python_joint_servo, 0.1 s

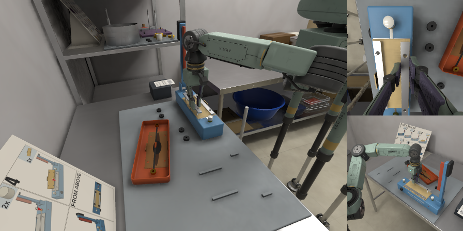R joints -65 112 78 108 65 94 -152, 667 45 920, 0 1 -100, 96 26 0, 15. Torso joints 562. Base. Camera 749 674 1281, 2 -84 -55, -100 2 -6
arm.servo_j([-1.126, 1.963, 1.354, 1.882, 1.133, 1.647, -2.653])
arm.gripper.move(0.015)
torso.move(0.562)
base.move(0.000, 0.000, 0.000)

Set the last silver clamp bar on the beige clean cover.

arm.servo_j([-1.125, 1.948, 1.379, 1.902, 1.154, 1.623, -2.662])
arm.gripper.move(0.000)
